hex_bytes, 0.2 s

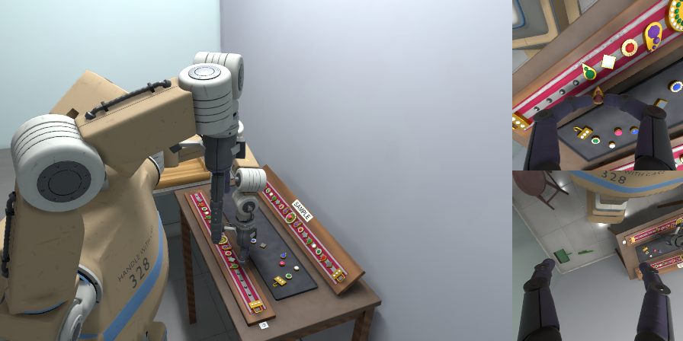R -52 407 593, 0 100 0, 4 0 100, 126, tips 0 -74 146, 0 74 147. L -18 904 1018, 1 100 1, 15 -1 99, 13, tips 0 16 130, 0 -14 130. Base. Camera 947, 1 49 87, 100 -2 0

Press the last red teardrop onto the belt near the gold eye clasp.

8008008008008008000008008008008008008007B25AD80181180C48DFFF8007F27F380080C7F3800800800
